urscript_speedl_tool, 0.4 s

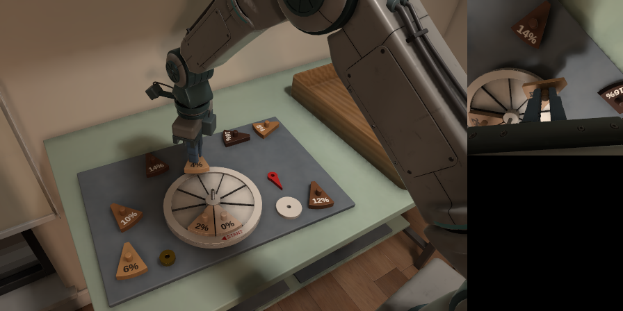R -71 563 600, 0 100 0, 29 0 96, 12. Base. Camera 639, 2 69 73, 100 -3 0

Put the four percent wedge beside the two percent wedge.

speedl(in_tool([-0.063, -0.184, -0.011, 0.00, 0.01, 1.65]), a=5)
rq_move(255)
set_base([0.000, 0.000, 0.000])
